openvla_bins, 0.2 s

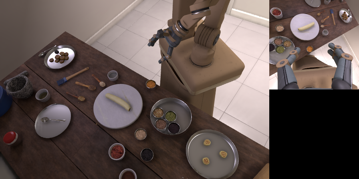R 89 -154 774, -56 47 68, -41 -87 27, 71, tips 0 -43 122, 10 42 123, -10 42 123. Camera 874, -13 -54 -83

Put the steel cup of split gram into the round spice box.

117 121 137 108 151 133 171 128 128 128 128 128 128 128 128 128
